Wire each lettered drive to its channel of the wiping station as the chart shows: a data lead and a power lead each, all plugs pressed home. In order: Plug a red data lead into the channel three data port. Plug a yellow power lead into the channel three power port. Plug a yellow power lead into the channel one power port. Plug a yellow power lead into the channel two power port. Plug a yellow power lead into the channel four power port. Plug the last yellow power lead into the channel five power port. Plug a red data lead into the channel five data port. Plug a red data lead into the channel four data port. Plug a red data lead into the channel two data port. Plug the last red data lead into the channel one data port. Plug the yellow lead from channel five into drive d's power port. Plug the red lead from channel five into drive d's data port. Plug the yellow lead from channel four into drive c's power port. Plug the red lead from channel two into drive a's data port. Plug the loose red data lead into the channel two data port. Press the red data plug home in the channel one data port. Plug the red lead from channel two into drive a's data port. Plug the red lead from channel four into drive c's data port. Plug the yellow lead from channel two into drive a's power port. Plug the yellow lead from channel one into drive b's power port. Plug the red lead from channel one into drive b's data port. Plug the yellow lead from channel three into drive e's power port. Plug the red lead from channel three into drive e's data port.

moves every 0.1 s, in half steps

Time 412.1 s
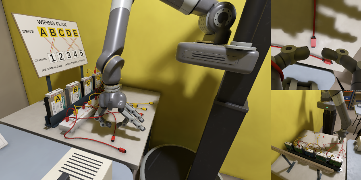C523 R484595370506600500600494501021t500477658i530624657m500521660r470625657e498442419

hold
R500492504t500503500m500498499
R497484510500502500500t500507497i500496504m500491495r500497503
R495470515t500502499i500500501m500497499r500499500e508482525
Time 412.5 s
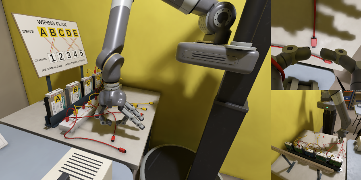C523 R484593371506600500600494500012t500480657i530623658m500516658r470624658e499441420

R493458520500502500500t500506497i500496504m500491496r500497502
R492452523500502500500t500501501i500501498m500501502r500502498
R492452524500504500500t500502500i500500499m500497500r500500501
R492450523t500499502i500503497m500504503r500502498
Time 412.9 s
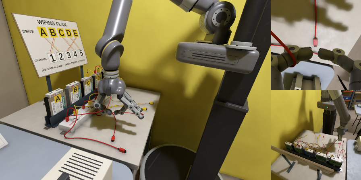C523 R482582376506600499600494497008t500482657i530619662m500513658r470624658e502434427

R492450524500502500500i500505496
R498454522502504499500i500505496
R501460519i500505496
R505468517499502498500
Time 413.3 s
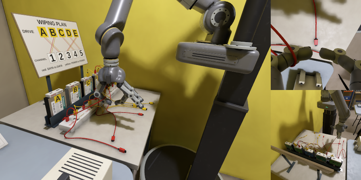C523 R481573380506600500600494496012t500481658i530624658m500516660r470624657e508426432

R508472516499502498500i500501499
R510478515500502500500
R513482510500502500500
R517490504
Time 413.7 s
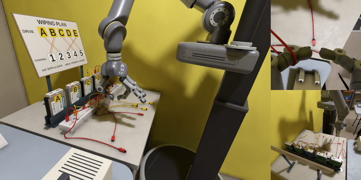C523 R484568384506600499600494494012t500481658i530625657m500516660r470624657e511421436

R518496502500502500500
R521500498
R521502498500502500500
R514504499t500501499
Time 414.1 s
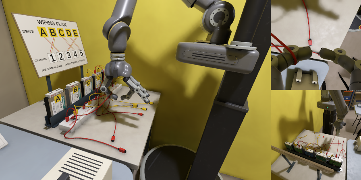C523 R488568383506600499599494492013t500481658i530625657m500516660r470624657e512420435

R508502499
hold
hold
R502500499
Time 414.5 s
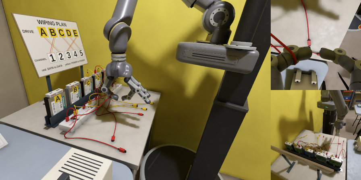C523 R489568383507600499599493492013t500481658i530625657m500516660r470624657e512420435

hold
hold
R504500500
R508502499t500502499
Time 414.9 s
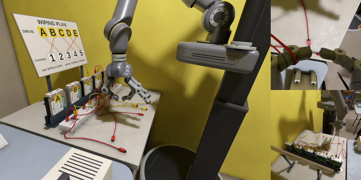C523 R489569383507600499599493492013t500481658i530625657m500516660r470624657e512420435

R514506497
R520510496501502502500
R523512498
R524512495
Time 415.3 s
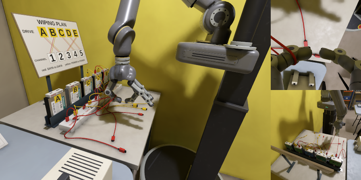C523 R493571383506600499599494491013t500481658i530625657m500516660r470624657e512420433

R524512495
R524514495502502499500
R524514495
R524514495t500503499
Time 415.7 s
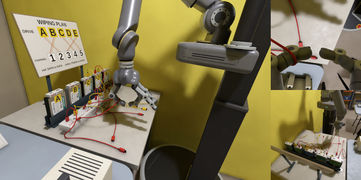C523 R497575382507600499599493490013t500481658i530625657m500516660r470624657e510421430

R524514495
R523516498501500502500t500502499
R519516499501502502500t500499500
R516518498
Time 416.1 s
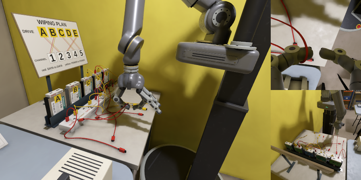C523 R502579381506600500599493489011t500482657i530625657m500516660r470624657e509422425

R518518497
R520518496
R518522497500502500500
R516528496
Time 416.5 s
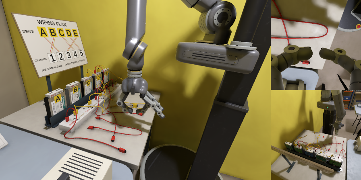C523 R506583380506600500599494489012t500481657i530625657m500516660r470624657e508424421

R516534496
R514540499
R514544497e482532470
R514544497e482536470
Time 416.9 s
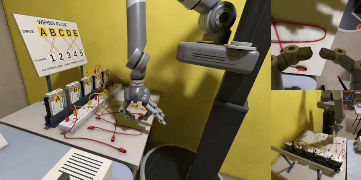C523 R509593379507600499599493489012t500481657i530625657m500516660r470624657e504430414

R514544499e484536470
R514544497e484538474
R513542495e483542483
R510540498
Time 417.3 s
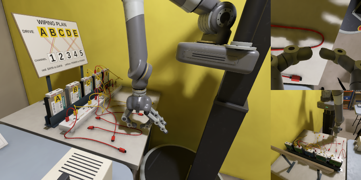C523 R512603379507600500599493489012t500481657i530625657m500516660r470624657e500439409

R508530499
R506516498
R504506499
hold
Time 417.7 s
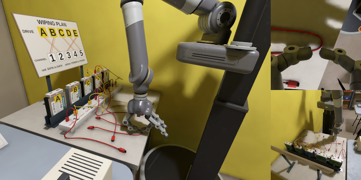C523 R514606379507600500599493489012t500481657i530625657m500516660r470624657e498444408

hold
hold
R500492500t500495500m500505500
R498484501
R498472501
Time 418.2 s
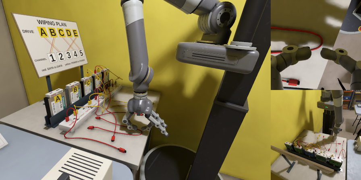C523 R513605379506600499599494489018t500478657i530625657m500520660r470624657e499442409

R495464504500506500500m500501500
R482466509500520500500
R463474516500536500500
R447482523500550500500
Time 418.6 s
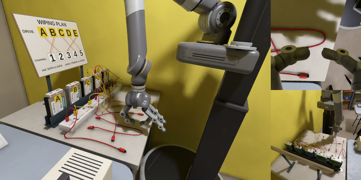C523 R510598380506600499597494478021t500477657i530625657m500521660r470624657e502435412

R436488529500560500500
R434492530500566500500
R433492531500566500500
R433492531500566500500
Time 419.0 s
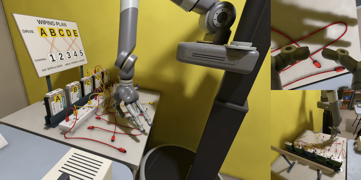C523 R494595387505600496572494431021t500477657i530625657m500521660r470624657e502434425

R432490529498566501500
R432490529498566501500
R433490531500566500500
R433492531500566500500
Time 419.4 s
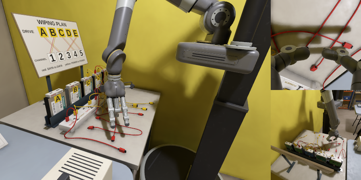C523 R481593393502600494534494406021t500477657i530625657m500521660r470624657e503436434

R432492529501564502500
R432490529501564502500
R436494527500562500500
R451512523500548500500
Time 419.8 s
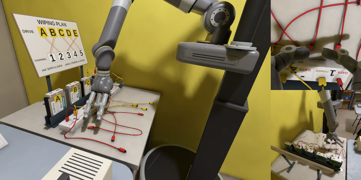C523 R465591399499600494483494402021t500477657i530625657m500521660r470624657e502437437

R469530514500530500500
R485522506501514502500
R497508503501504502500
R500498500
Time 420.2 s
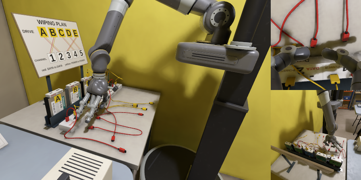C523 R459596402498600494463494407021t500477657i530625657m500521660r470624657e501441436

hold
hold
R500500500
R500504500
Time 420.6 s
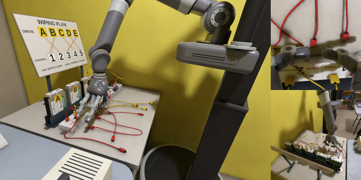C523 R459595402498600494463494407021t500477657i530625657m500521660r470624657e501441436

R500512500500498500500
R500524500500494500500
R500540500500492500500
R500550500500492500500
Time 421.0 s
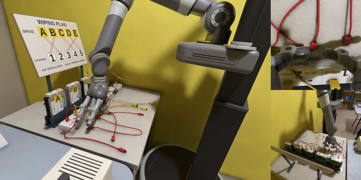C523 R459601402498600494467494406021t500477657i530625657m500521660r470624657e499446436

R498550501500492500500
R498538501501494502500
R500522500
R502512499498498501500t500500501
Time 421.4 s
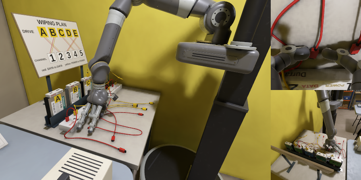C523 R459609402498600495471495404021t500476657i530625657m500521660r470624657e496453434

hold
hold
hold
hold
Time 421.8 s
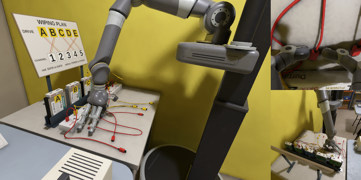C523 R459610402498600494472494404021t500476658i530625657m500521660r470624657e496454435

hold
R500498500
R498498501
R494498502
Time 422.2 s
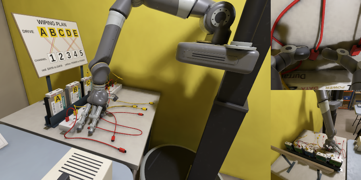C523 R459610402498600494472494404021t500477658i530625657m500521660r470624657e496454435

R493498503
hold
hold
hold
Rt500505500m500495500
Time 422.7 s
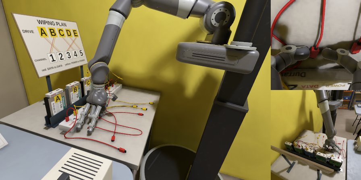C523 R458610402498600494472494404021t500477658i530625657m500521660r470624657e496454436

hold
Rt500505500m500495500
Rt500504500m500495500
Rt500501498i500499501m500496498r500499501
